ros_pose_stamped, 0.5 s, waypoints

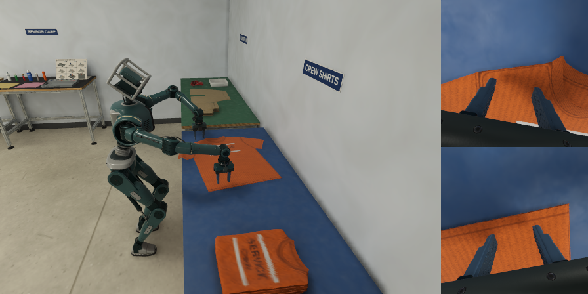R 588 -381 848, 0 -1 -100, -98 -19 1, 56. L 479 231 849, 0 0 -100, 98 18 0, 56. Base. Camera 397 -1622 1756, 12 87 -47, 99 -13 1
right_pose: {position: {x: 0.5883, y: -0.3811, z: 0.8479}, orientation: {x: 0.773, y: -0.635, z: 0.000, w: 0.004}}
right_gripper: {position: 0.0560}
left_pose: {position: {x: 0.4785, y: 0.2308, z: 0.8485}, orientation: {x: -0.640, y: -0.768, z: 0.001, w: 0.001}}
left_gripper: {position: 0.0560}
base: {forward: 0.0000, left: 0.0000, turn_left: 0.000}

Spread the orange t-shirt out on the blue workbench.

right_pose: {position: {x: 0.5901, y: -0.3809, z: 0.8151}, orientation: {x: 0.773, y: -0.634, z: 0.001, w: 0.003}}
left_pose: {position: {x: 0.4782, y: 0.2308, z: 0.8143}, orientation: {x: -0.641, y: -0.768, z: 0.000, w: 0.000}}
base: {forward: -0.0001, left: 0.0000, turn_left: 0.000}
